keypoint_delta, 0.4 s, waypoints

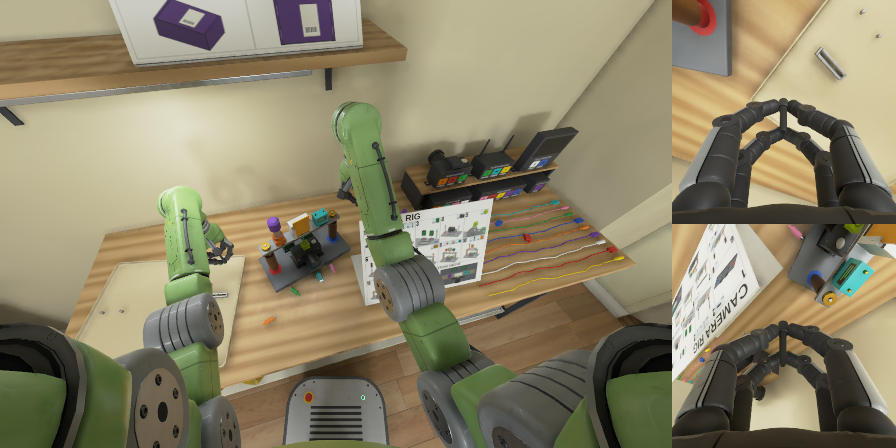R 69 476 470, 13 96 23, -88 0 48, 6, tips 18 -12 146, 18 10 147, -18 5 145, -18 -6 146. L -376 674 390, 0 100 0, -73 0 -68, 6, tips 18 10 146, 18 -12 146, -18 -6 145, -18 5 145. Base. Head 0 52. Camera 1620, 0 79 61, 100 0 0

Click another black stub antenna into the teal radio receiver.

R506485487495499503506499497t500514494i500480491m500483491r500517491 L582446569500499507498500490t500487494i500521490m500517491r500482490 B500500500
